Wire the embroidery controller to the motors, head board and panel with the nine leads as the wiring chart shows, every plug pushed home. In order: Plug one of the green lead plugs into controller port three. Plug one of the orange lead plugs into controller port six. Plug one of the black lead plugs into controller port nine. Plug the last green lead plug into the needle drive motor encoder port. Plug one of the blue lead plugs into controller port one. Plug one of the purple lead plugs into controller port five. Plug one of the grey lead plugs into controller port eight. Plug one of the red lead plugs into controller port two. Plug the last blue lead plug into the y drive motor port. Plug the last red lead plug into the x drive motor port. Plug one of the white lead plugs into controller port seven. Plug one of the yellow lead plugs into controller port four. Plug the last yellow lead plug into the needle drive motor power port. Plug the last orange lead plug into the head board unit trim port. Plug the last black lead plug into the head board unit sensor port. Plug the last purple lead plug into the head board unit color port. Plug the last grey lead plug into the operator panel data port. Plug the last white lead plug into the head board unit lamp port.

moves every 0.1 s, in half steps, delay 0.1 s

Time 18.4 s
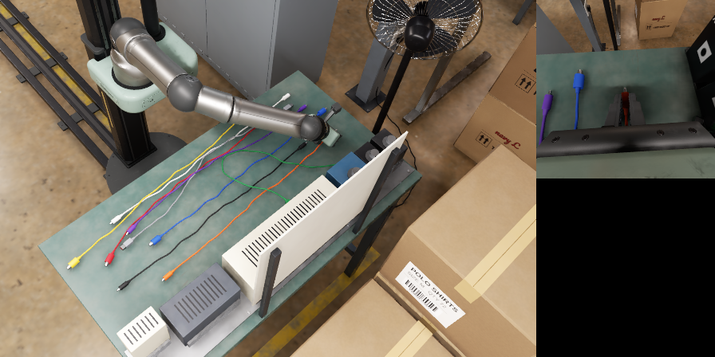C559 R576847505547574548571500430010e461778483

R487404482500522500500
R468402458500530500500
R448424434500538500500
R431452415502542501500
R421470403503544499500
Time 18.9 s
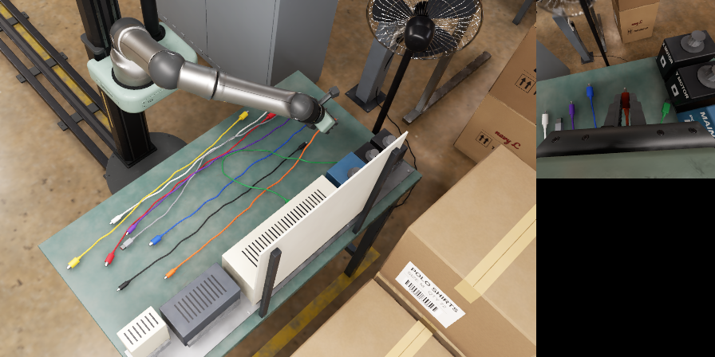C559 R568824495558574533549500413011e444756485

R420480400500544500500
R420486400500546500500
R418490399500546500500
R417498397500548500500
R418504399500548500500
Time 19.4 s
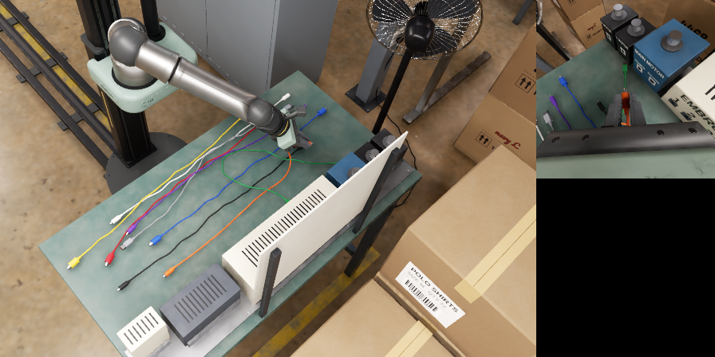C559 R545820467568574505507500400011e424741490

R416512399500548500500
R416518399499548502500
R418524399499550502500
R418526399498550499500
R422534399498552499500
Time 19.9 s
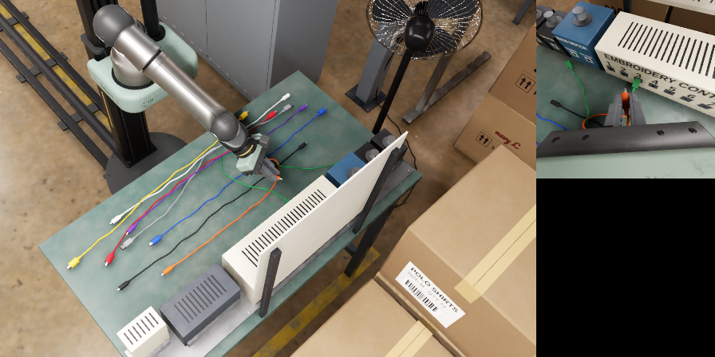C559 R522824438562574474461500408011e420734497

R434544403499550502500
R465558427499542502500
R493568449500532500500
R515556465497520501500
R522538476497510501500
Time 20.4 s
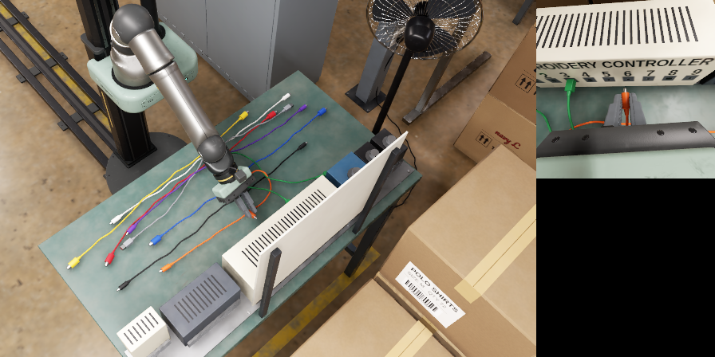C559 R510837419549573453430501428011e433737497

R515520488
R505506498500502500500
hold
hold
hold
